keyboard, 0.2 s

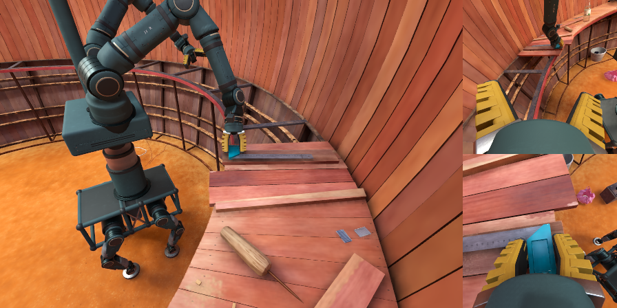R 11 443 662, 1 79 -61, -100 0 -2, 38. L -183 241 1222, 53 32 -78, -82 41 -39, 87. Camera 479, 0 57 82, 100 0 0

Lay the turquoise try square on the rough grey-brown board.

R> f3 z21
